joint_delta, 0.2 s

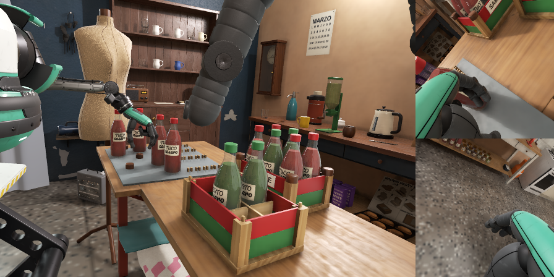R joints 69 118 -40 130 -87 73 -138, 354 -423 359, 0 1 -100, 94 -35 -1, 96, tips 15 -12 123, 21 106 124, 4 106 125, -13 107 122, -28 104 102. L joints 116 124 -117 123 85 -51 -15, 341 458 128, 1 -1 -100, -97 23 -1, 46, tips 15 -17 124, 23 -77 125, 6 -77 125, -10 -40 66, -21 -39 60. Torso joints 263. Base. Camera 262 -520 368, 31 93 -21, 95 -31 6

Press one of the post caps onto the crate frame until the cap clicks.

R499499500500499500501500t500500500i500500500m500500500r500500500 L515517491408587481334499t500500500i500500500m500500500r500500500l500500500 B500500500
